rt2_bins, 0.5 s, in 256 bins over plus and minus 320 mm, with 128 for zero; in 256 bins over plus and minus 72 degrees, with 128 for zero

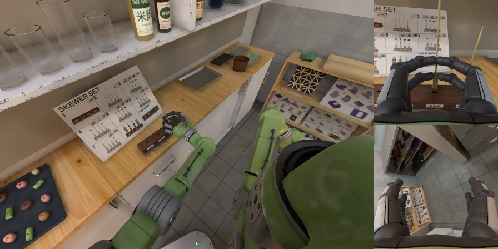R 215 -616 100, -44 -61 -66, -1 74 -67, 126, tips 18 -74 147, 18 74 147, -18 74 147, -18 -74 147. L 633 -160 116, 94 35 0, 35 -94 0, 0, tips 18 8 131, 18 -6 131, -18 -11 132, -18 12 131. Base. Head -24 49. Camera 104 -35 667, 60 -27 -75, -41 -91 0

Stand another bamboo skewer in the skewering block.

0 128 128 128 128 128 128 0 128 128 128 128 128 128 128 128 128 128 128 128 127 130 126 120 126 130 255 128 128 128 128 128 128 128 128 128 128 128 128 128 128 128 128 128
